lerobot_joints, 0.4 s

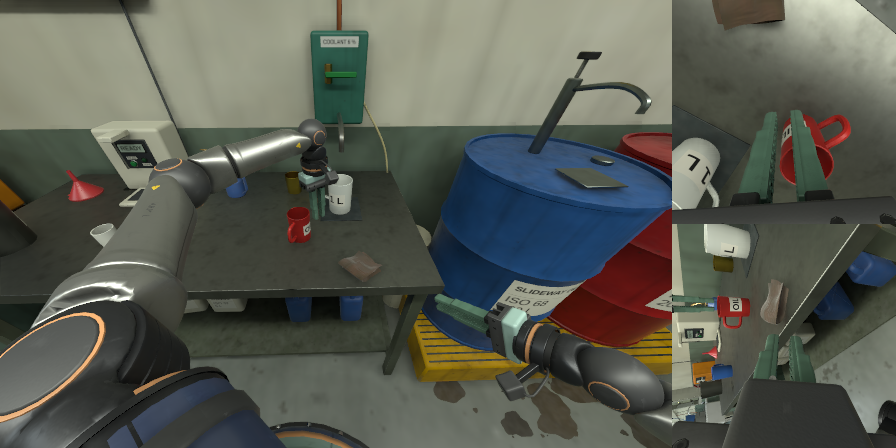R joints 77 46 -97 113 -103 17 -97, 447 14 971, 30 83 -47, -9 -47 -88, 10. L joints 93 55 -88 72 -89 94 -89, 514 398 998, 1 -2 -100, -96 27 -1, 13. Torso joints 366. Camera 110 49 1397, 63 45 -64, 58 -82 0
{"right_j1.pos": 76.5, "right_j2.pos": 45.7, "right_j3.pos": -96.8, "right_j4.pos": 113.0, "right_j5.pos": -102.6, "right_j6.pos": 17.0, "right_j7.pos": -97.3, "right_grip.pos": 13, "left_j1.pos": 92.7, "left_j2.pos": 55.4, "left_j3.pos": -87.6, "left_j4.pos": 71.7, "left_j5.pos": -89.1, "left_j6.pos": 94.2, "left_j7.pos": -89.1, "left_grip.pos": 16, "t1.pos": 366.0}

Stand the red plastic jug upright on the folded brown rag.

{"right_j1.pos": 76.5, "right_j2.pos": 45.7, "right_j3.pos": -96.8, "right_j4.pos": 113.1, "right_j5.pos": -102.6, "right_j6.pos": 17.0, "right_j7.pos": -97.3, "right_grip.pos": 13, "left_j1.pos": 90.9, "left_j2.pos": 63.5, "left_j3.pos": -86.9, "left_j4.pos": 78.0, "left_j5.pos": -89.5, "left_j6.pos": 93.2, "left_j7.pos": -119.1, "left_grip.pos": 40, "t1.pos": 366.0}
